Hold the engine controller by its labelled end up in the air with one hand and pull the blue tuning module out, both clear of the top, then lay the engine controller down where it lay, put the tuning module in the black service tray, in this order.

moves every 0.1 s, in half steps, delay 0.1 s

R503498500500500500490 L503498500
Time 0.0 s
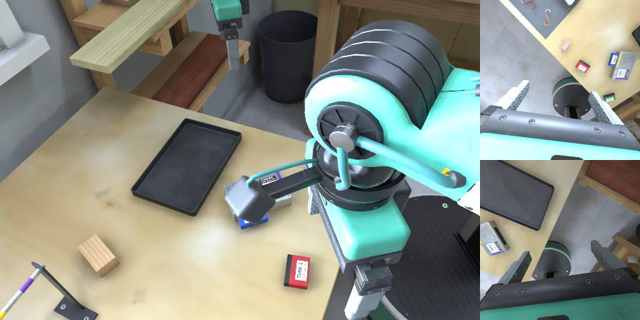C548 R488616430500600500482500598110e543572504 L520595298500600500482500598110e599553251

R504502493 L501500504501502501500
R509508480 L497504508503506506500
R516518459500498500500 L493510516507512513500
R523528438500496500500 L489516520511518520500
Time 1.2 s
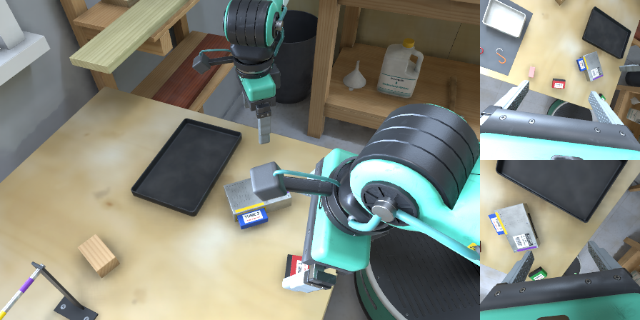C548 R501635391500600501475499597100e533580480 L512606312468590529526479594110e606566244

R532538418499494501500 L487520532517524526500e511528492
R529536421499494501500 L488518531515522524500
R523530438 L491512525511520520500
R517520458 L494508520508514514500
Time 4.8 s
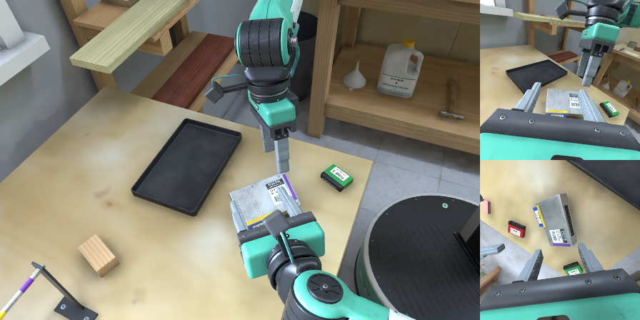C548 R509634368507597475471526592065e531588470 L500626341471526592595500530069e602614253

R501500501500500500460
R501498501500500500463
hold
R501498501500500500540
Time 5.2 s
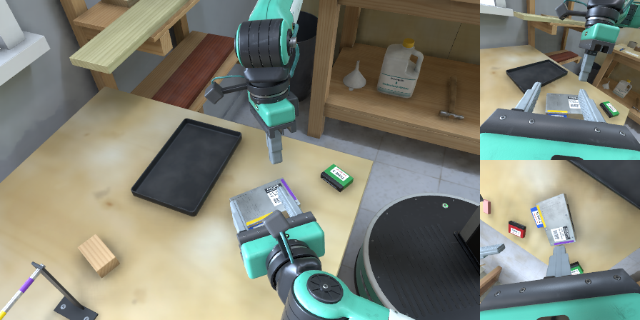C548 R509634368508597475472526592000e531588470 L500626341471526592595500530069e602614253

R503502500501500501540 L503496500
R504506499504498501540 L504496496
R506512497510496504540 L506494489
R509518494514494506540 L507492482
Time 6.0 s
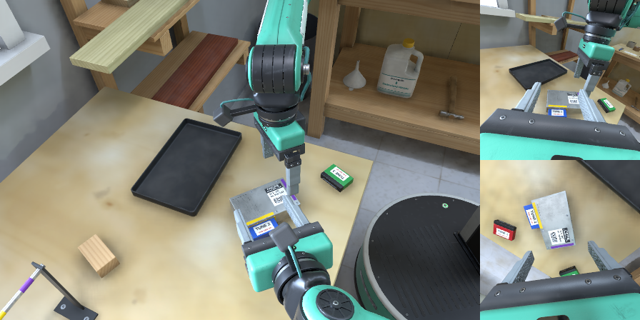C548 R511641365503600491464510593099e530587462 L502625335471526592595500530069e605613251

R509518494513494504500 L504496496
R506512497508496503500
hold
R501500501501498501500
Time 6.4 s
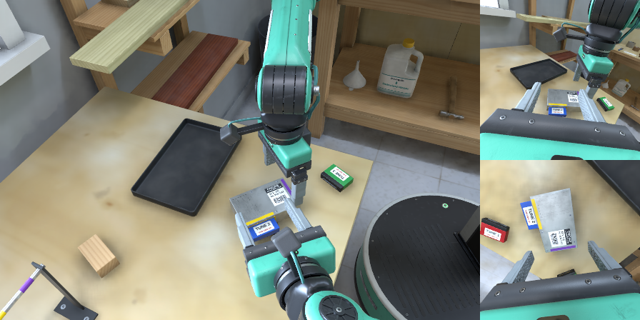C548 R512645363501600500460500592099e530586455 L502624334471526592595500530069e605613251

hold
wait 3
R503498503
R504496504 L503496506
hold
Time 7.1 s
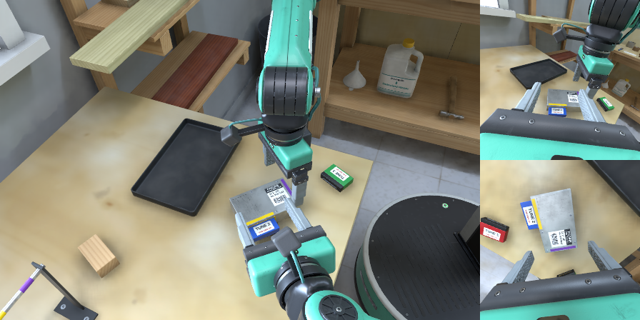C548 R512645363500600500460500591099e530586455 L502624334471526592595500530069e605613251

hold
hold
R501510501500500500494
R501524501
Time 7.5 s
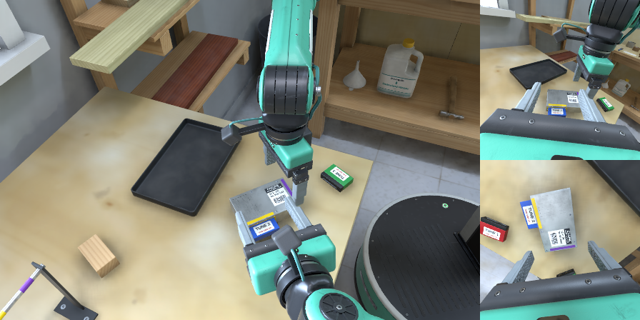C548 R512645364500600500460500591099e530586455 L502624334471526592595500530069e605613251

R501540501
R501552501
R501552501
R500544503
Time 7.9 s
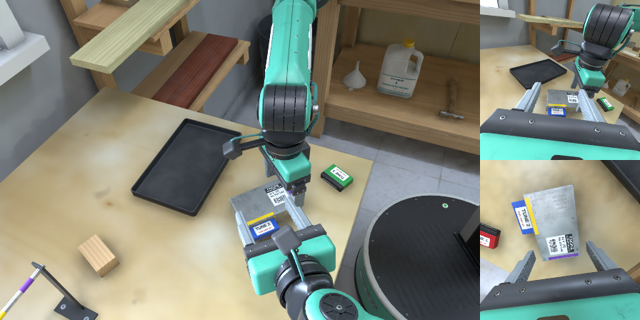C548 R512654364500600500460500591093e530590454 L502624334471526592595500530069e605613251

R500528503
R501514501
hold
hold
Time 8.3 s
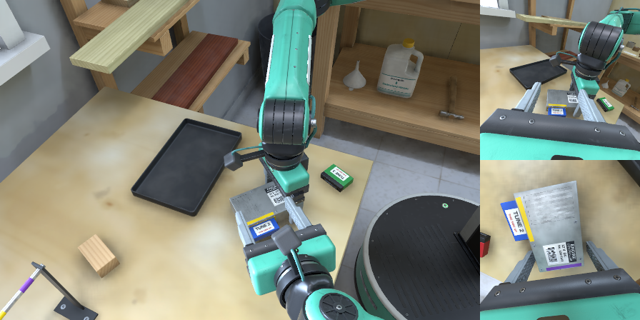C548 R512661364500600500460500591093e531594454 L502624334471526592595500530069e605613251

R501498501500500500460
R503498503500500500460
R503498503499500501460
R500498503499500501490
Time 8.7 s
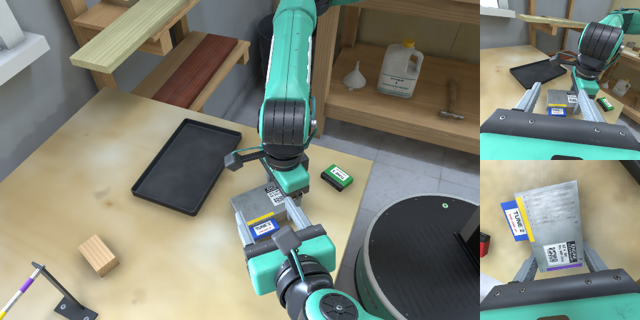C548 R512661364500600500460500591074e531594454 L502624334471526592595500530069e605613251

R501498501500500500490
R501498501500500500490
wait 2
R501496501
R501488501
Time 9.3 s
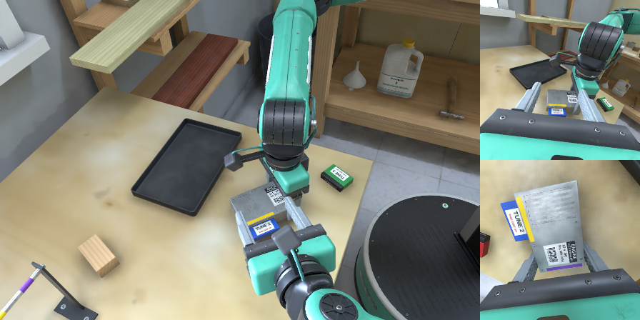C548 R512661363500600500460500591075e531594454 L502624334471526592595500530069e605613251

R501476504
R501458504496502501500 L503498506
R499442507492504500500 L500498511
R496432513484506496500 L498500518
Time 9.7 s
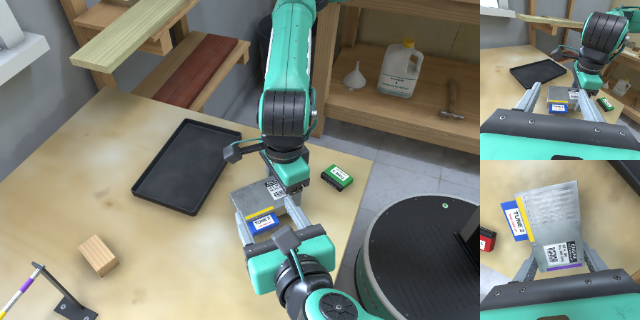C548 R512655364500600499460501592075e531592455 L502624335471526592595500530069e605613251

R493426516479510493500 L496502521
R493430518476512493500 L494504525
R493434518476510493500 L494504523e482502513
R494448514482508493500 L496502518e484498510
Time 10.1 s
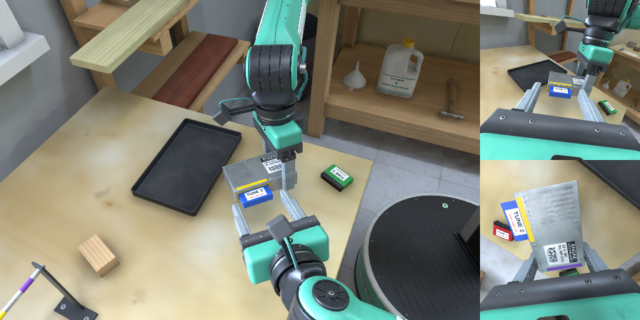C548 R510641367505598483468517593075e531589465 L501625339471526592595500530069e603614252

R497464508487506496500 L500498511499500501500
R500482506 L501498504
hold
R501496501
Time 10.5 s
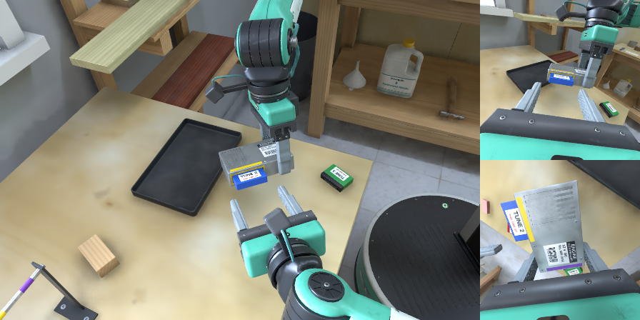C548 R509635368508597476472526592075e531588471 L500626341471526592595500530069e602613253

L503498503
L501498504
L501500510
L500500517
R501496501499500501500 L497502528500502500500
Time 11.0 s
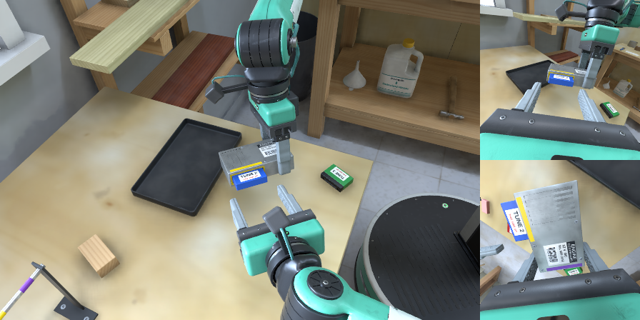C548 R509635368508597476472525592075e531588471 L500626342471526592595500530069e601613253

L495504538
L493508544
L493508541
L494506534
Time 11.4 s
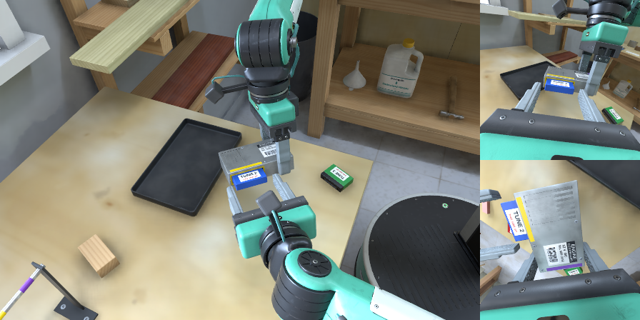C548 R509635368508597475472526592075e531588471 L498628350472526592596500529069e598615257

L496504527e480500514
L497502517
L499500510
hold
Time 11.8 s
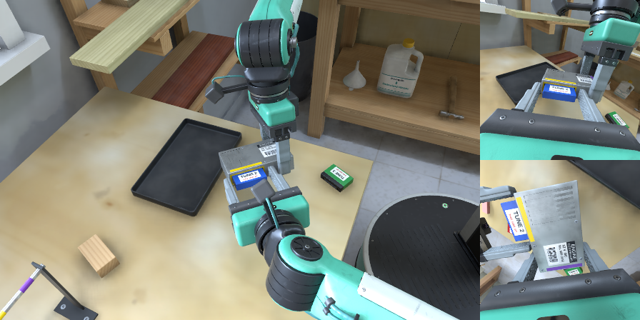C548 R509635368508597475472526592075e531588471 L497629355472526592596500529069e594615259

hold
L503498500500500500460
L503498500500500500460
L501498501500500500460
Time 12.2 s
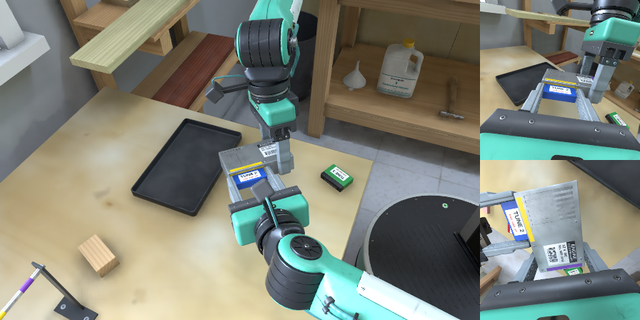C548 R509635368508597475471526592075e531588471 L497629355472526592596500529054e594616260

L503498503500500500490
L503496503500500500490
L506496500499500499490
L507494496
L507494490499496501500
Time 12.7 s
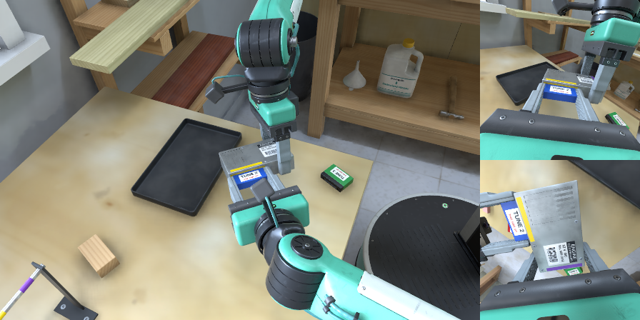C548 R509635368508597475471526592075e531588471 L497629355472527592596500529054e594615259

L510492485499496501500
L511490477499494501500
L513488473497494500500
L514486463497496500500
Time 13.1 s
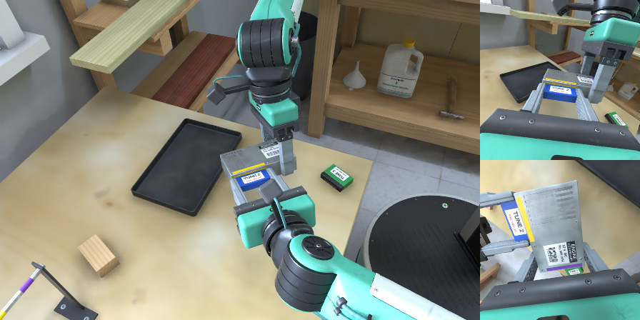C548 R510634367508596474468527591075e531588470 L498628353468527591594501533054e597615257

L514486458
L513490470
L509492483500500500500
L504494493
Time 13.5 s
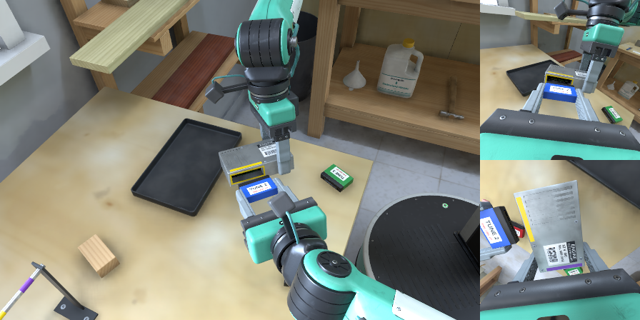C548 R509635368508597475472526592075e531588471 L500626345467528590594501534054e601613253

hold
hold
R503508503506500503500 L499498501497496497500
R503526503511500506500 L494498500492494494500
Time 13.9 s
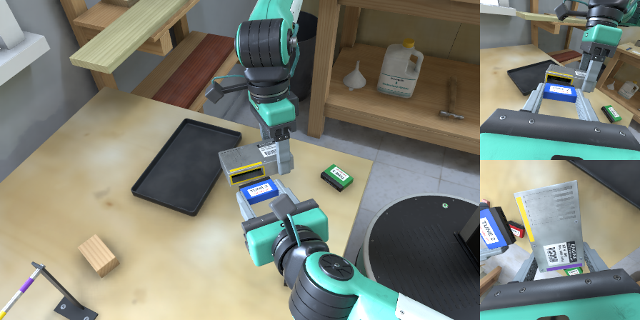C548 R509635368508597475472526592075e531588471 L500626344467528590594501534054e602613253

R500548503518500507500 L489498497485490487500e479452496
R501566504525500509500 L483498497479486481500
R501574504525500509500 L480498494476482479500
R501574504521500507500 L480498494476482479500
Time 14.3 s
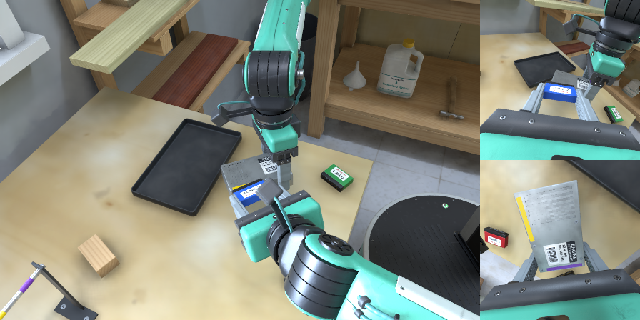C548 R509647369503600492471509595075e531589465 L497626344463543583590495543054e599603251

R501560504513500504500 L480496494475482477500
R500540503504500504500 L480496494475482477500
R501520501 L480496494475482477500
R503512503500500500525 L482496496475482477500
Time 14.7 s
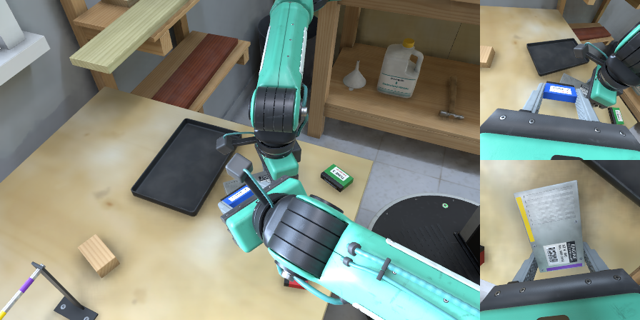C548 R509659369500600500471500596075e531593459 L493626342462560570583490555054e592590253

L483496494475482477500
L483496494475482477500e459450535
Re500500497 L483496494475482477500e456450541
R501498501 L483494494475482477500e456454546
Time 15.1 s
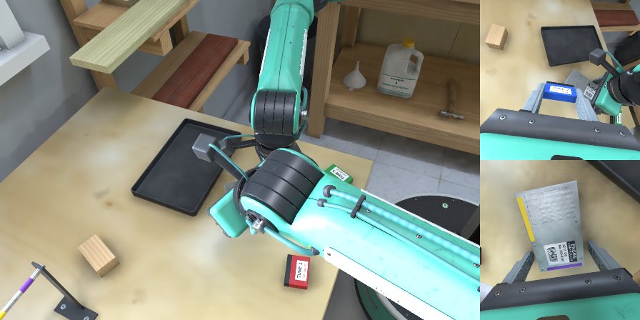C548 R509661369500600500471500596100e531594459 L488625340466580550571487569054e584579258

R501488501 L484494493476482476500e454464551
R503472503 L483494494476482476500e454466556
R503454506 L486498503476484479500e456468561
R504442516500500500510 L487500515479486481500
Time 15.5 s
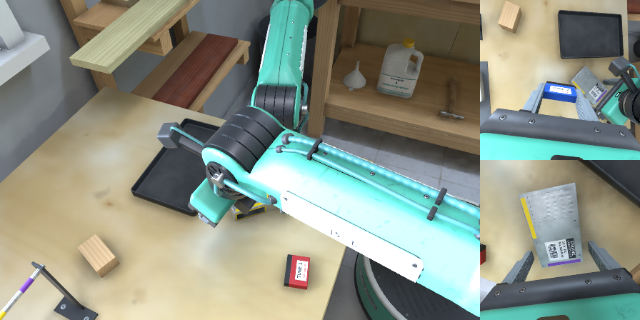C548 R509657369500600500471500596100e531592459 L484625338477592530559489580054e575569268

R505438534 L488504545482488484500
R508448557 L491512573485490487500
R511456579 L491516593486490489500e448496599
R514462591 L491520602489492491500e451502604
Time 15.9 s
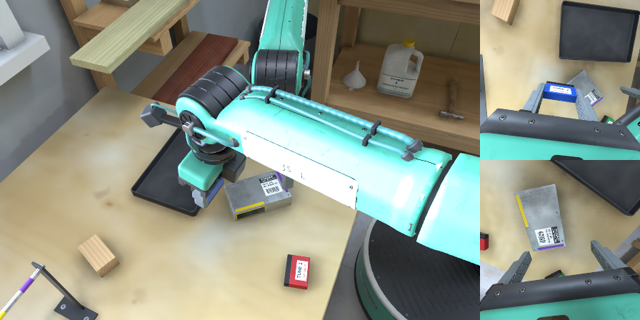C548 R510645378500600500471500596110e531587467 L481627349486598516551493586054e566565283

R513464593 L494520605489492491500e455508611
R512464595 L494520605490492490500e462518616
R515466595 L494522602492494491500e468518621
R513466593 L495526598490494493500
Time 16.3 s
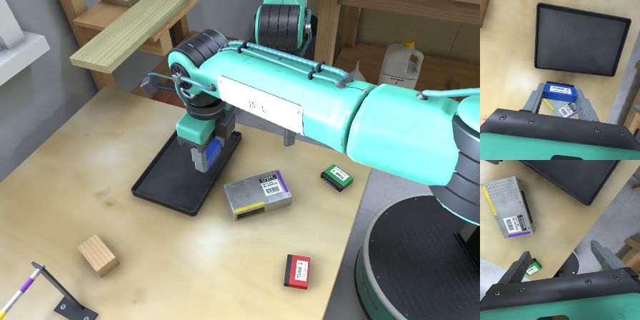C548 R512637399500600499471501596110e535583486 L478632372494599508545496589054e556566307

R512466589 L495528586492494494500
R512468581 L495534575494494494500
R511476559 L497542559496496496500
R507484538 L498544547496498499500
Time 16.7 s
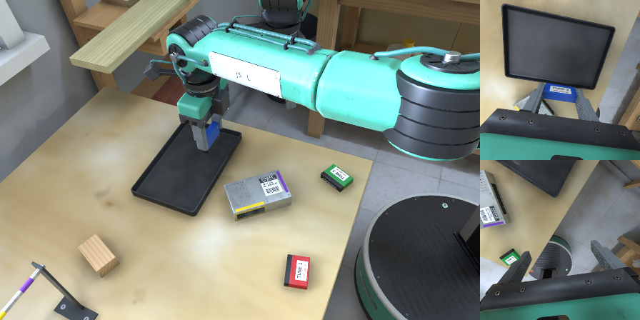C548 R514631416500600499471501596110e542580504 L477638389498600502541499591054e552572331

R504490516 L498534530497498500500
L501522518499498499500
R503498497 L504508507
hold
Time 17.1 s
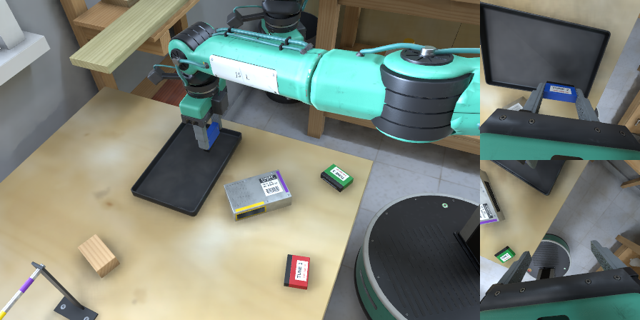C548 R515629421500600500471500596110e545579509 L476646397500600500539500592054e553578344

hold
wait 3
R501498496 L504498493
hold
hold
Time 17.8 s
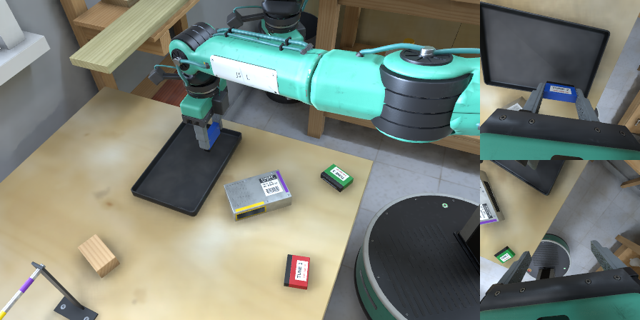C548 R515630421500600500471500596110e545579508 L476646397500600500540500592054e553579344

hold
L504498499
L504504499
R503496497 L503510497
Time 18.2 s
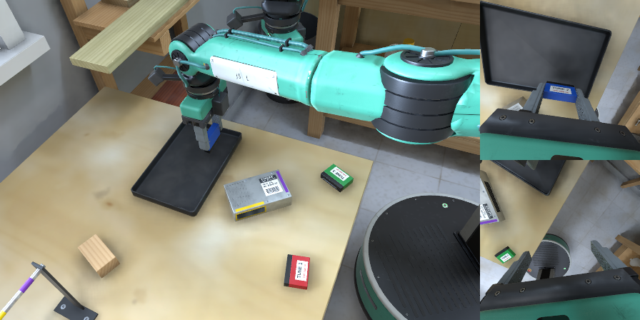C548 R515630421500600500471500596110e545579508 L476647396500600500539500592054e553579344

L503520497
L503528497
L503526500
L503520500
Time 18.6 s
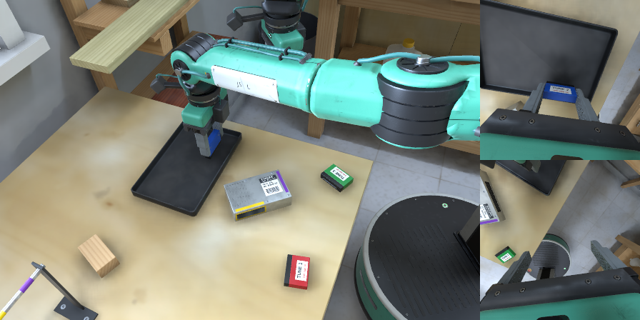C548 R515629421500600500471500596110e545579508 L476652396500600500540500592054e553582345

L503512497
L504506496500500500519
hold
hold
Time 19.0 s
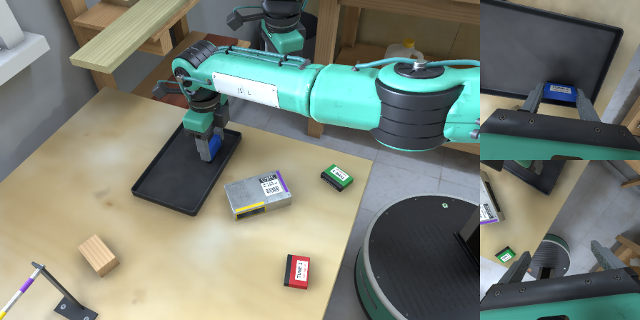C548 R515629421500600500471500596110e545579508 L476655396500600500539500592057e553584346

hold
L503496497
L503490497
L504480499e503488506
L504466499
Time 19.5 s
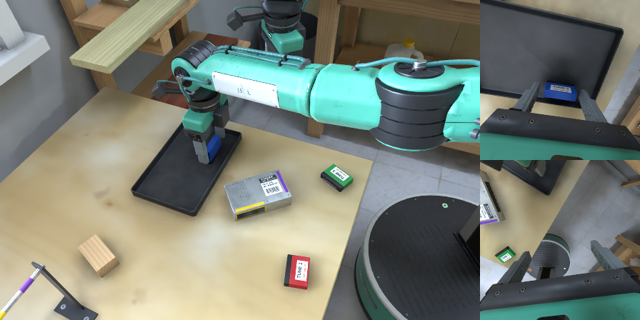C548 R515629421500600500471500596110e545579508 L476654396501600500540500592073e553584346

L504452499501500501537
L506440497
L504428496500500500500
L504422499
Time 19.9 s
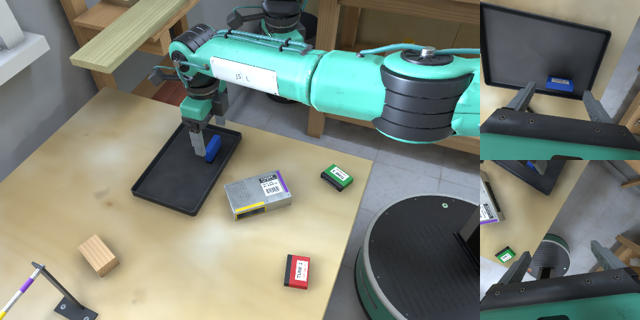C548 R515629421500600500471500596110e545579508 L476645396500600500539500592098e553577343

L504422501e506462511
L504438499
L506460497
L503482497
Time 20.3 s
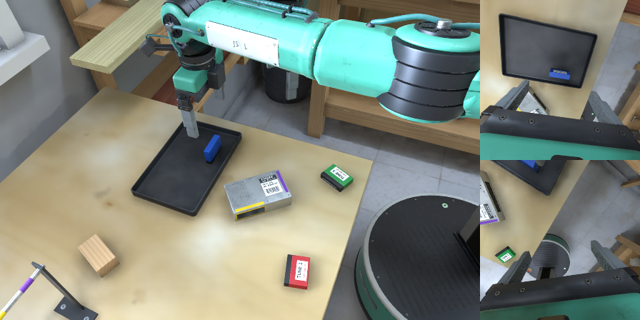C548 R515629421500600500471500596110e545579508 L476629397500600500540500592110e553569343

L503492497
hold
hold
hold
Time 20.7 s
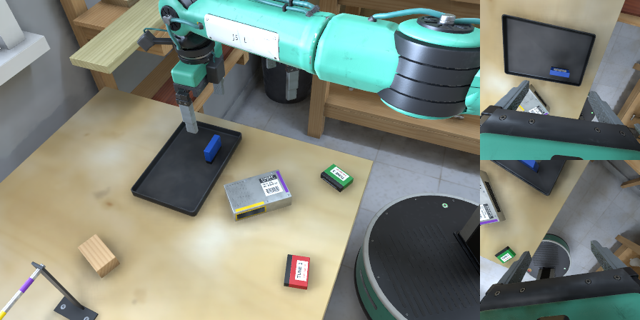C548 R515629421500600500471500596110e545579508 L476627396500600500540500592110e553568343

hold
hold
hold
hold
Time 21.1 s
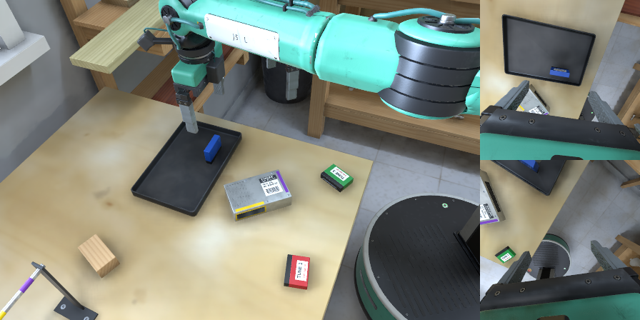C548 R515629421500600500471500596110e545579508 L476627396500600500540500592110e553568343

hold
hold
hold
hold
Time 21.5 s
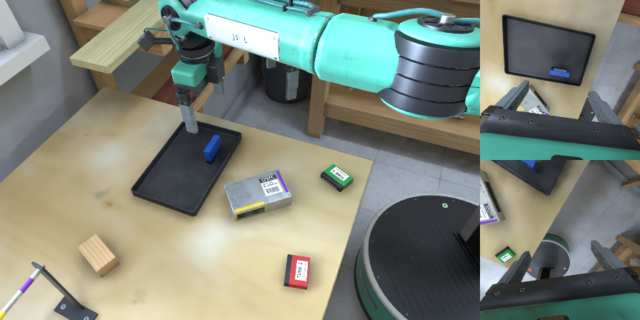C548 R515629421500600500471500596110e545579508 L476627396500600500540500592110e553568343

done
